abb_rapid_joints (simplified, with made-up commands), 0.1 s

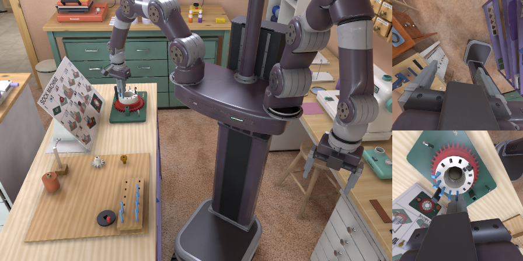R joints 99 44 37 69 0 29 74, -11 -620 950, 0 0 -100, -12 99 0, 4. L joints 43 11 8 128 0 33 -43, 272 388 1154, 0 0 -100, 0 -100 0, 94. Torso joints 868. Base. Camera 924 372 1738, -68 -40 -62, -53 85 3
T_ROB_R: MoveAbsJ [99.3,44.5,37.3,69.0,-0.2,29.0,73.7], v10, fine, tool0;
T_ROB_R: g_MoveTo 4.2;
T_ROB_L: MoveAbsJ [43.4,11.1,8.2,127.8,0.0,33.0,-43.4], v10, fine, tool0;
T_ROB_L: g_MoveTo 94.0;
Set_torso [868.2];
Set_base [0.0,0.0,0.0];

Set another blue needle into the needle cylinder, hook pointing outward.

T_ROB_R: MoveAbsJ [99.4,45.3,37.4,68.6,-0.2,28.4,73.7], v40, fine, tool0;
T_ROB_R: g_MoveTo 0.2;
